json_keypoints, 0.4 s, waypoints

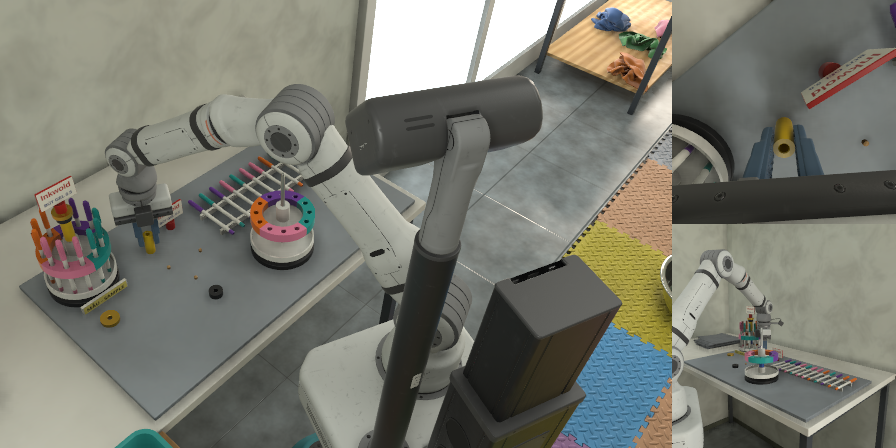R 508 393 49, 0 0 -100, -9 -100 0, 19. Base. Camera -464 499 1033, 62 -35 -70, -43 -90 6
{"arm": {"points": [508.6, 393.5, 169.1, 510.0, 412.9, 49.1, 506.5, 373.9, 49.1]}, "base": [0.0, 0.0, 0.000]}

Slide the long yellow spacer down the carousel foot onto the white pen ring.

{"arm": {"points": [480.5, 317.8, 281.2, 478.8, 335.1, 161.1, 482.4, 299.5, 161.2]}}
